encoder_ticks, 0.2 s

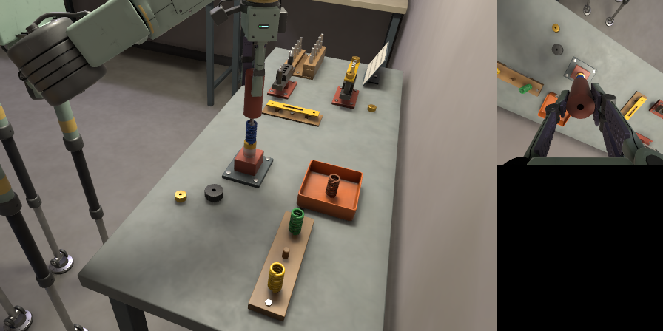R joints 52 113 -65 93 -64 111 -151, 686 -4 1075, 0 0 -100, -37 93 0, 36. Torso joints 605. Base. Camera 799 -657 1394, -13 77 -63, 98 21 5
2642,3328,1305,3105,1314,3315,328,36,605,0,0,2048

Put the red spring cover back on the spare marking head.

2650,3306,1291,3137,1299,3296,338,0,605,0,0,2048
